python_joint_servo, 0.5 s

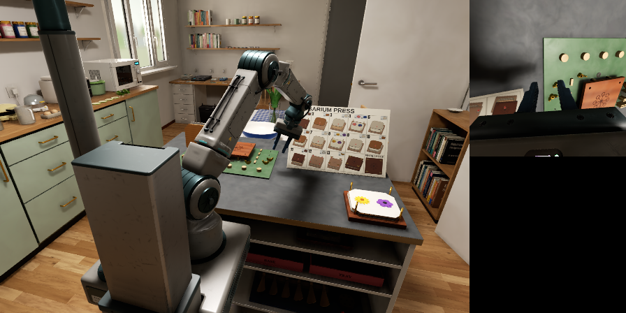R joints 25 39 4 81 16 67 -34, 609 -156 119, 1 32 -95, -9 95 31, 33. Torso joints 516. Base. Camera -451 -258 560, 87 25 -42, 27 -96 -1
arm.servo_j([0.435, 0.686, 0.066, 1.418, 0.286, 1.162, -0.598])
arm.gripper.move(0.033)
torso.move(0.516)
base.move(0.000, 0.000, 0.000)

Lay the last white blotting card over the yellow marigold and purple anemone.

arm.servo_j([0.482, 0.883, 0.410, 1.254, 0.439, 1.194, -1.178])
arm.gripper.move(0.025)
